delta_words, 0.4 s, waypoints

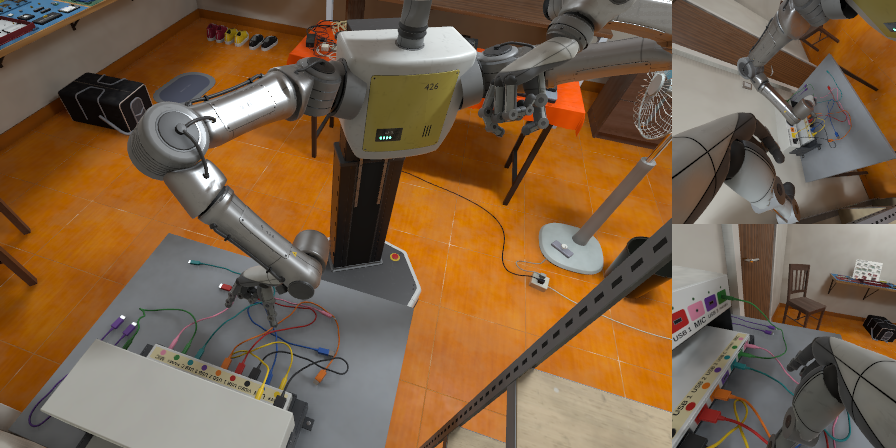R -165 801 406, -17 90 -40, -90 3 44, 73, tips 9 -9 133, 17 112 134, 7 47 80, -11 43 71. L 316 366 525, 9 85 -51, 99 -5 10, 16, tips 16 -28 122, 17 -74 123, 7 -47 80, -11 -43 71. Base. Camera 923, 3 76 65, 100 -4 0

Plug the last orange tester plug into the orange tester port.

R right 36 down 3 away 14 cw 3 close 7t501505501i500493501m500500500r500501500 L left 1 open 1t500500500i500500500m500500500r500500500 B500500500
